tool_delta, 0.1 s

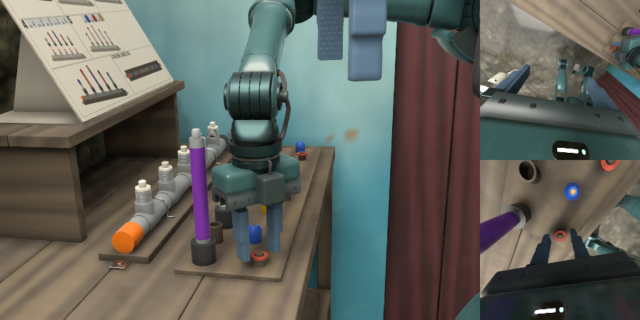R 13 329 666, 0 100 0, 87 0 49, 38. L 77 43 407, 0 100 0, -2 0 100, 110. Base. Camera 365, -1 29 96, 100 4 0

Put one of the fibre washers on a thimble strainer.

R500500505 L500500500 B500500500
